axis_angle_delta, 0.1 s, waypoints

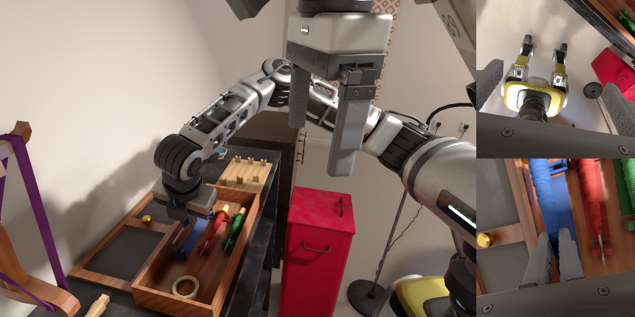R 503 -238 69, 1 -38 -92, -90 41 -18, 9. L 341 -22 346, 0 0 -100, 0 -100 0, 110. Base. Camera 464 246 469, -12 -88 -47, -99 14 0

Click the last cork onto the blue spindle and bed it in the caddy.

right position: 0.0 -0.1 -0.8; rotation: 0.84 -0.50 -0.22 0.3; gripper: 0.0
left position: 0.0 0.0 0.0
base: 0.0 0.0 0.0
